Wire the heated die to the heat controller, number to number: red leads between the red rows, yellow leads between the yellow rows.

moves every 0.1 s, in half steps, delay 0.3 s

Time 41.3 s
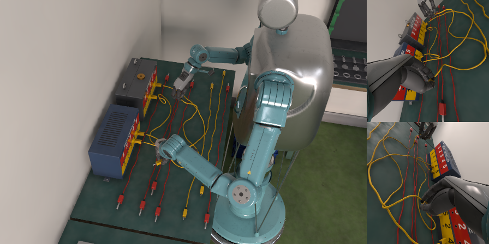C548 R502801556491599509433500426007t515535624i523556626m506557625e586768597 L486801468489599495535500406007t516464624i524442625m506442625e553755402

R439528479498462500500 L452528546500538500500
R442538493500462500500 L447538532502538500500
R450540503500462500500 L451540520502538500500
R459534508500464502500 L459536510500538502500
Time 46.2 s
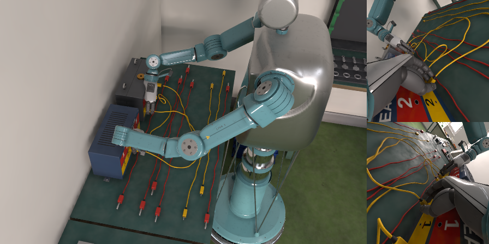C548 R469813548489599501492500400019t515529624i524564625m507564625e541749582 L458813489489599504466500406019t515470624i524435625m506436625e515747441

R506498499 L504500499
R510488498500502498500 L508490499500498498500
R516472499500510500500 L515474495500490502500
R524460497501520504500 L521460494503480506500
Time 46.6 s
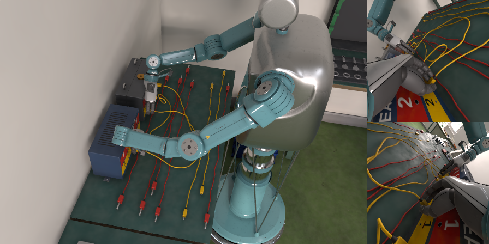C548 R470813548490599501492500400020t515529624i524564625m507564625e541749582 L458813489489599503466500406019t515470624i524436625m506436625e515747441

R535452500501526506500 L532454488504472509500
R548452505499530506500 L539452480504468511500
R558462515499534506500 L547462469506466511500
R566476526499534506500 L551474458506464511500
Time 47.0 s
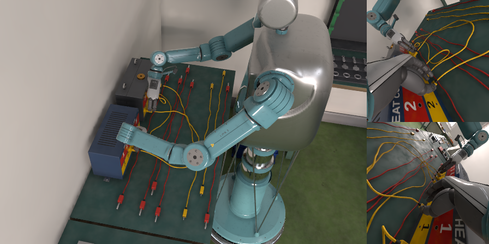C548 R474807548488599503482501402020t515529624i524564625m507564625e547754587 L462807488486599503476500403018t515470624i524436625m506436625e520750433

R568488536499534506500 L551488449506464509500
R565496541499534504500 L547494446507464507500
R561500543499534504500 L544498443507464507500
R562502545499534504500 L544502441507464507500e586496447
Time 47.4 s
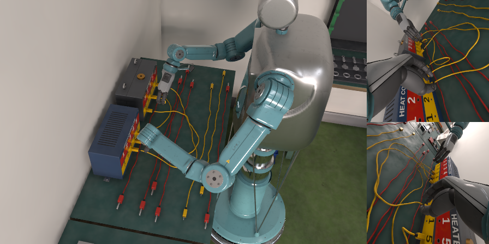C548 R486799552485599506459499409019t515530624i524564625m507564625e564761596 L472799480477597501502502400018t515470624i524436625m506436625e535755415

R562502547496534503500 L542502441507464505500e587492455
R560502550496534503500e591502509 L542502441507464503500e585488464
R558502550498534502500 L539502440506464501500e584486470
R558504548498534500500 L541504439506464499500e586490480
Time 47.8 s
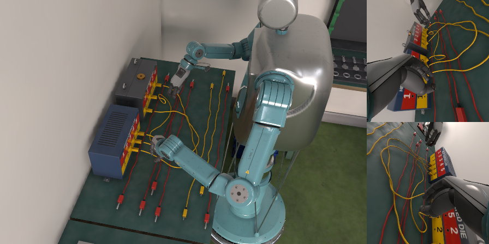C548 R500799562483598509437496423019t515530624i524564625m507564625e584765603 L481799468472596500529508405018t515470624i524436625m506436625e553754402

R558504548498534500500 L539506440506464499500
R558506550498534500500 L539506440506464497500
R558506550498536498500 L539506440505464495500
R558508550497536496500 L539508440505462493500
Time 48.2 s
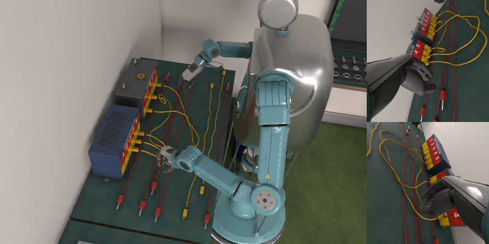C548 R513800573484598510419493441019t515530624i524564625m507564625e604764604 L490799455472596498553513416018t515470624i524436625m506436625e571751395

R558510548499534496500 L537510440502462491500
R556512548499534496500 L537512440502464489500
R556516548499534496500 L536518442502464489500
R554524547499534494500 L536526442500464490500
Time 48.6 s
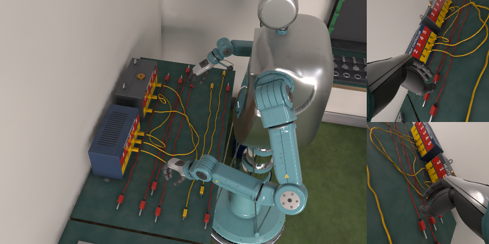C548 R526801583488599512407493465019t515530624i524564625m507564625e621761602 L498801441477597495575514435018t515470624i524436625m506436625e588750395

R549530542499534494500e543496447 L531530449500464488500
R539532533499536494500 L523532461500464488500
R527530525499532494500 L515530473500468488500
R517524517499528494500 L511524482498472490500
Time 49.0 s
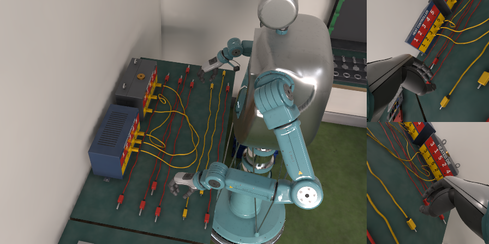C548 R538805594495599513401496489019t515530624i524564625m507564625e634757595 L506805429487599491590508457018t515470624i524436625m506436625e601750401

R510514508499520496500 L506514489497480493500
R505506503
L500500500500498500500
hold
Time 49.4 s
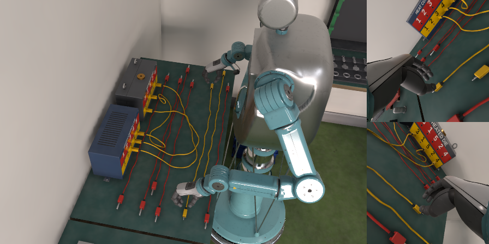C548 R543811598501599512401500512019t515530624i524564625m507564625e638759584 L510811423497599489598501479018t515470624i524436625m506436625e605754409

hold
hold
R498512500 L498514500
R498528500 L498528500
R500536500 L498536500
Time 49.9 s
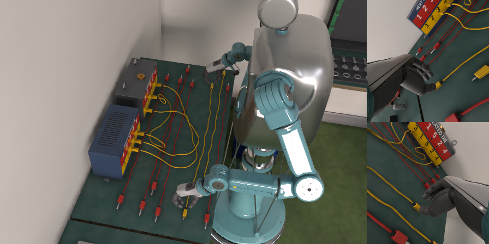C548 R544811599502599512401500514019t515530624i524564625m507564625e638760582 L510811423498599489598500481018t515470624i524436625m506436625e605756411

R500538500500502502500 L500538500
R500532500 L500532500498500500500
R500522500 L500522500
R500510500 L500512502
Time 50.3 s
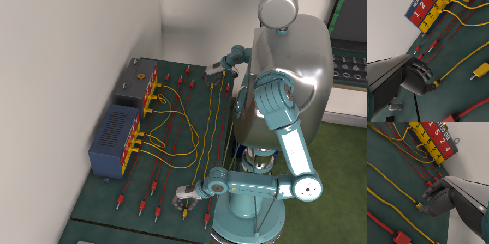C548 R544816599502599512401500514019t515530624i524564625m507564625e638760581 L510816423498599489598500481018t515470624i524436625m506436625e605757412

L500504500
hold
Rt500503500i500498500m500498500 Lt500499500i500501500m500502500
Rt500505500i500495500m500496500 Lt500497500i500503500m500504500
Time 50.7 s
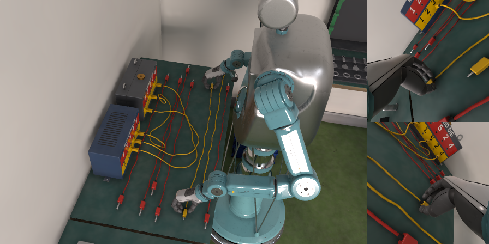C548 R543821599501599512401499515019t515530624i524564625m507564625e637761580 L510821423497599488598500481018t515470624i524437625m506436625e604758414

Rt500505500m500496500 Lt500496500m500504500
Rt500505500i500495500m500495500 Li500504500m500504500
Rt500505500i500495500m500495500 Lt500496500i500504500m500504500
Rt500500499i500494500m500501500 Lt500501500i500504500m501500500
Ri500494500m500501500 Li500505500m500499500
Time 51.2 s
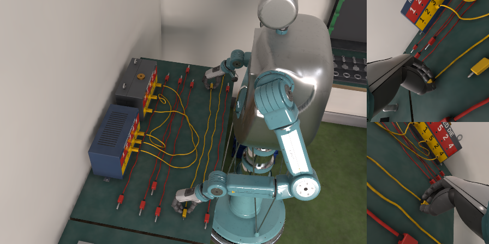C548 R543821599501599512401499515012t515533625i524561625m507561625e637761580 L509821423497599488598500481013t515468624i524439625m506440625e604758414

Rt500507498i499498499m499496499 Li500505500
Rt501513497i498496498m499493498 Li500506500
Rt502516496i498495497m499492497 Lt500497499i500502499m500502499
Ri499494497m500493497 Lt501491498i499503498m500504498
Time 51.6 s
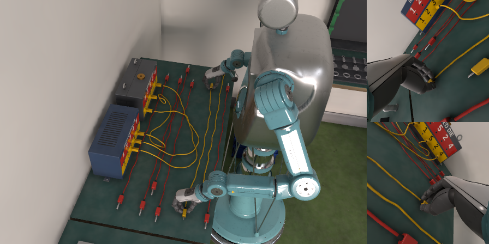C548 R543821599501599512401499515010t515533624i525557626m507560626e637761580 L509821423497599488598501481011t515468624i524442626m507441625e604758414

Ri499493497 Lt502487496i498505497m500506497
R500500500502498498500 L504502499t502487496i498506497m500505498
R500490500502494498500 L504490499500504498500t501489497i499507498
R500478500500490500500 L502476498500512498500
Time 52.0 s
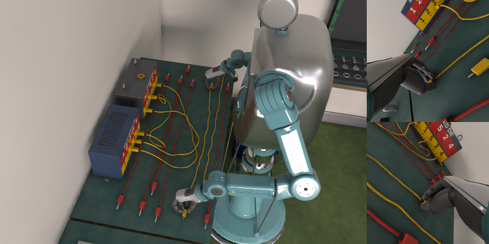C548 R544821599501599512401499515007t515536624i524557625m506559626e637761580 L509821423497599488598501481009t515467624i524444626m506442625e604758414

R498464500500480500500 L494460501500522500500t500494498i499505498m500503499
R490454500500468500500 L487450507500532500500e476464437
R473454497500462500500 L473454519500538500500
R456462494500462500500 L457462531500540500500t501493498i499504499
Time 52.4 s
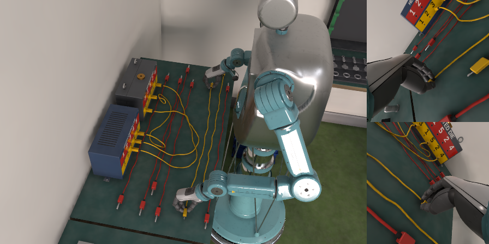C548 R544819599501599513401500511006t515536624i524557625m507559626e638760582 L510818423498599488597500477007t515465624i524444625m507442625e604756411

R444470486498462500500 L451472544502538500500
R443478480498462500500 L455480553502538500500
R443482476500464500500 L463484560500538500500
R444484474500464500500 L467484563500538500500
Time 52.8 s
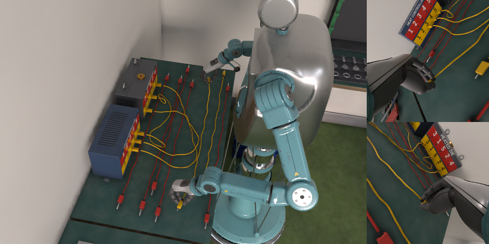C548 R538809598498599513401500485006t516536624i524557625m507559626e634755599 L504809427494599489588500452008t515466624i524444625m507442625e595750398

R445484470500462500500 L467486563500538500500
R445484468498462500500 L469486563502538500500t501491498i499505498m499504499
R445486468498462500500 L470486565502538500500t501490497m499504498e431512513
R445486468500464500500 L470488567502538500500t501489497i499506498m499505498
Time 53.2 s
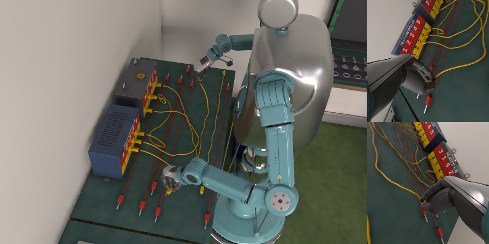C548 R526805593495599512409500458006t516536624i524557625m507559626e620755612 L496805439492599491571499430008t515466624i524444625m507442625e578749393

R443488468500464500500e423510500 L470490567502538500500t501493498i499504499m500503499
R443492470498462500500 L468492565500538500500t501492498
R442498472498462500500 L463494564500538500500t501493498
R441504477500464500500 L461500560502538500500t501492498i499505498m500504498
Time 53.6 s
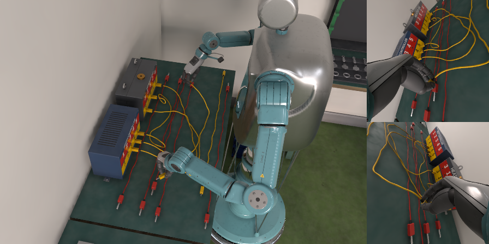C548 R514802586492599510424501435006t516536624i524557625m507559626e603755618 L489802454490599494548499412007t515466624i524444625m506442625e563751395

R440512483500464500500 L456510555502538500500t501490497i499506498m500505498
R441522491500462500500 L450518548500538500500t501489497
R443532501500462500500 L446528535500538502500
R448536506500464500500 L446538525500538502500t501488496i498507497m499506497
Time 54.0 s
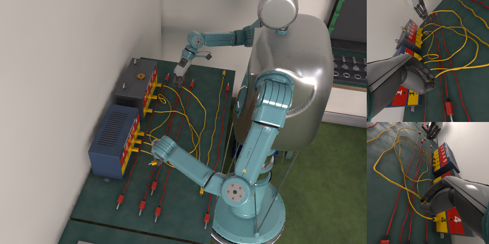C548 R501802580490599507445501416006t516536624i524557625m507559626e586756616 L481801467489599497521499402007t515466624i524444626m506442625e547754404

R456534506500464500500 L452540515500538500500
R465530507500464502500 L461534507500538500500
R473524507500472502500 L472524503500528500500
R483516505500482500500 L482516501500518500500
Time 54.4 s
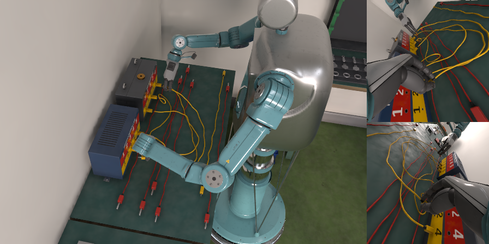C548 R489808579489599504470500405006t516536624i524557625m507559626e568755611 L470807476488599501493500400007t515465624i524444625m506442625e532754417

R492508501500490500500 L492510500500510502500t501490497i499505498m500505498
R498502500 Lt501492498i499504499m500504499
R500500502502500500500 L500500500498500500500
hold
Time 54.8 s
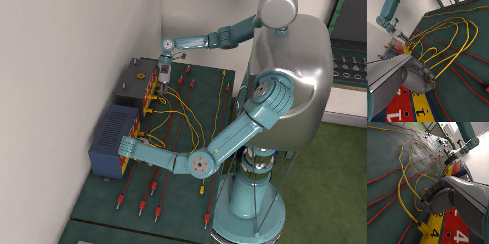C548 R483813581488599501491500400006t516536624i524557625m507559626e556752605 L464813477489599504472500404007t515465624i524444625m506443625e523751428

R500500500 Li499505498
hold
R498500500 L498500500500498498500
R496500503 L494500501500496498500
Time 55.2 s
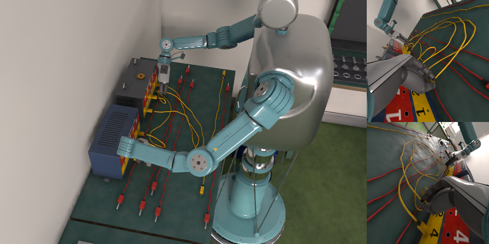C548 R483813581488599501493500400006t516536624i524557625m507559626e555751605 L463813477488599503470500405007t515466624i524444626m506442625e522751428

R492500501 L489500504500496498500
R490500502 L486500503
R488502502 L486498503
R488500502 L488500502
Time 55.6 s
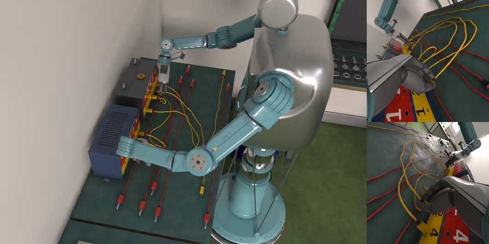C548 R482813581488599501492501400006t516536624i524557625m507559626e555751604 L463813477489599503471500404007t515466624i524444625m506442625e522751429

R492500501 L492500501
hold
hold
L498500500t500490497m500505497
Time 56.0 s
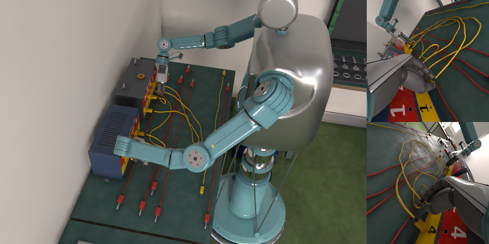C548 R480813581488599501492500400006t516536625i524557625m507559626e552750603 L460813478490599503472500404007t515466624i524444625m506442625e519749432

Rt501518493i498491497m499491496 Lt500484495i498508497m500508496
Rt503531485i496484494m499484492 Lt502471487i497515494m499514492
R498500500t506543474i495478489m498478487 Lt505459476i495522489m498521487
R491500504t506543474i495477489 L492500500t506458475i495523489m498521488
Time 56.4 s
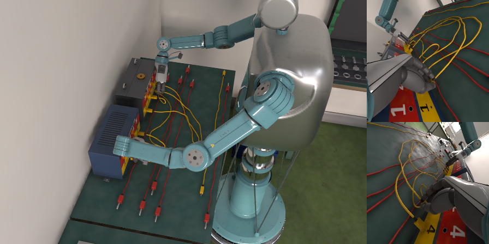C548 R480813581488599501492501400006t516536625i524557625m507559626e552750603 L460813478490599503472500404007t515466624i524444625m506443625e519749432

R483498507 L482500499
R477498508m497477487 L476498501500498502500i494523489
R475498509500502502500t506543474 L476498501t506458475i494524488m497523487
R475496509501502504500 L474496501501498504500
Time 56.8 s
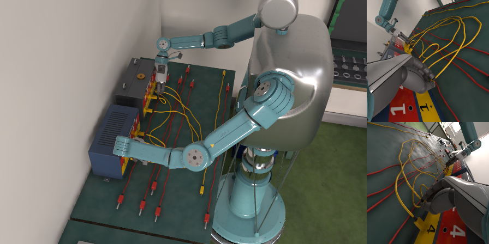C548 R479814582488599501493500400004t516538624i524557625m507559625e551750602 L459813478490599503472500404004t515463623i524445625m507443625e519749433

R477498508 L476498501501498504500
Ri494475488m496475486
hold
R485500507 L484500501
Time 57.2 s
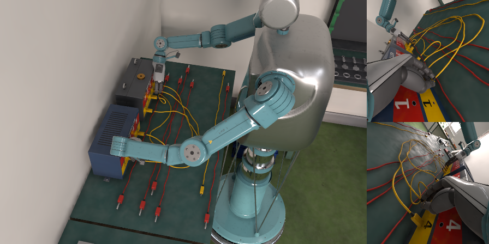C548 R477813582488599501493500400004t517539624i525558626m508559626e547747600 L457813478490599503473500404004t516462623i526444626m507441626e516747436

R489500504500502502500 L490500500500500502500
R492500501 L494500501
R494500501 L496500501
R494500501 L498500500
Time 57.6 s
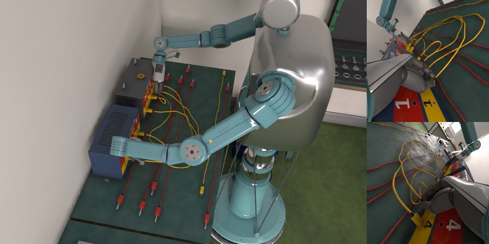C548 R477813582488599501493500400004t517540624i524559626m508560626e547747600 L457813478490599503473500404004t517462623i526444626m507441626e516747436

R494500501 L496500501500500500500
hold
hold
R494500501500500500500t505541475 Lt505459476i493524488m498524486
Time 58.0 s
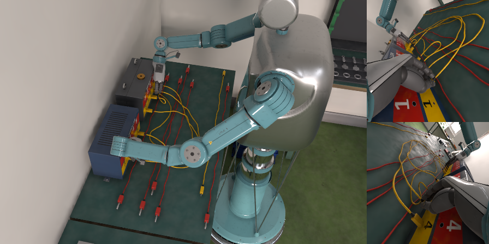C548 R477813582488599501493500400004t516539624i523558626m507560626e548748601 L457813478489599503473500404004t516462623i525444626m506442626e517748435

Rt503531484i497482492m498482490 Lt503469485i495518492m499518490
Rt500510496i500495497m499494496 Lt500490496i498504497m499505496
Rt499493500i501504499m498503498 Lt499506500i498494499m498496499
Rt499490500i500506499m498504499 Lt498508501i498491500m497494500
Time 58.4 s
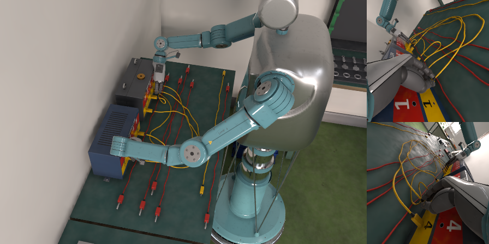C548 R477813582488599501493500400004t516539624i523558626m507559626e548748601 L457813478490599503472500404004t516462623i525444626m506442626e516747435

Rt498490501i499505500m499504500 Lt498509501i499492500m499495500
Rt499494501i499504500 Lt499505501i498495500
R500500500t500499500i500501500m500501500 Lt500501500i499499500m500499500
Rt500501500i500499500 Lt500499500i500501500m500501500
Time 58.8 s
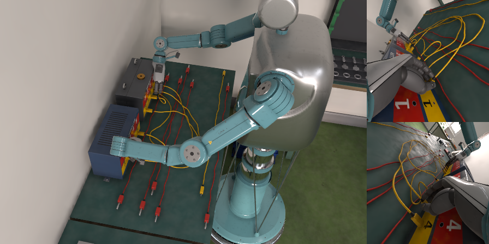C548 R477813582488599501493500400013t516534624i524562625m507562625e548747601 L457813478490599503473500404013t516467624i525439625m507438625e516747435

Rm500499500
R502498500 L502500500i500501500
R508488499500502500500 L506492499500498500500
R514476497500508500500 L512480498500494502500
R522462498500518500500 L517466495501484504500
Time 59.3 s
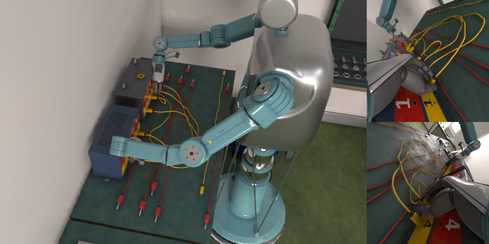C548 R476813582488599501493500400019t515529624i523564625m506564625e547747601 L456813478490599503472500404019t515471624i524436625m506436625e516747435

R530450498500526500500 L525458493501474504500
R548450507500532500500 L534454485501468506500
R564458516500536500500 L542454476503464506500
R574472527500538500500 L551466468503462506500
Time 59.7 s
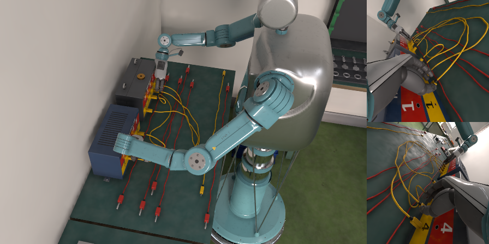C548 R480807582488599502484500401019t515530624i523564625m506564625e554750605 L459808477488599502481500402019t515470624i524436625m506436625e520750429

R578486536498538500500 L556480463505462505500
R577496540498538500500 L562492464505462505500
R575500541500538500500 L565498467505462503500
R575502541500538500500 L566500471505464503500
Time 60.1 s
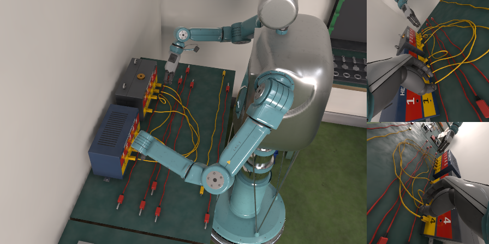C548 R494799586489599506458501409019t515530624i523564625m506564625e573753616 L469800471483599499508501400019t515470624i524436625m506436625e534753413

R577502542500538498500 L566500473504464501500
R578502544500540498500e598470514 L568502475504462499500e589500475
R576504545500540500500 L569504477504462499500e595506488
R575506543500538500500 L569506479502462500500
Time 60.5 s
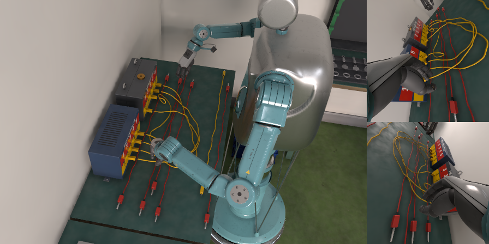C548 R510799595491599508434500425019t515530624i523564625m506564625e596749624 L482799464480598498535505406019t515470624i524436625m506436625e552753400

R575506543500538500500 L569506477502462498500
R577508542500538498500 L569506477504462497500
R578510544500538498500e589492455 L569508477502462498500
R578512544502538500500 L567510477501462496500
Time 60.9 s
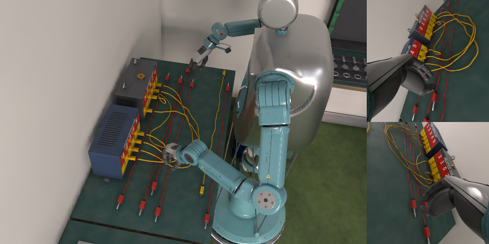C548 R526799605493599510415500447019t515530624i523564625m506564625e616743626 L497800459482598495560507420019t515470624i524436625m506436625e572753396

R576514545502538500500 L567514477501462494500
R573520543502538498500 L565522477501462494500
R571528539500540498500 L559528481499462494500
R559534533500540500500 L548532485499462494500
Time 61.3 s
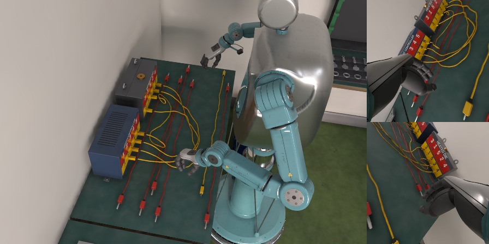C548 R543801614496599512404499473019t515530624i523564625m506564625e636740617 L512801454486599493580507440019t515470624i524436625m506436625e595753402

R546534528502538500500 L537534489499464494500
R532530518502532498500 L525530491499468492500e534506561
R518520511500526500500 L515520495499474494500e515506536
R509512504500516500500 L506510499500484498500e505504515
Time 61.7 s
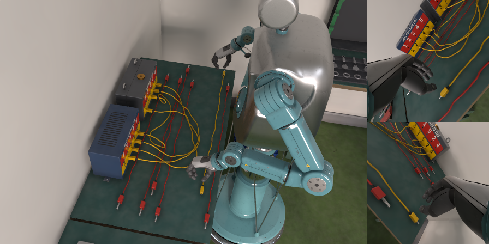C548 R557807622500599512400500503019t515530624i523564625m506564625e648741603 L524807450493599490594503465019t515470624i524436625m506436625e614752416

R502504502 Le501502506
hold
hold
R500514500 L500514500
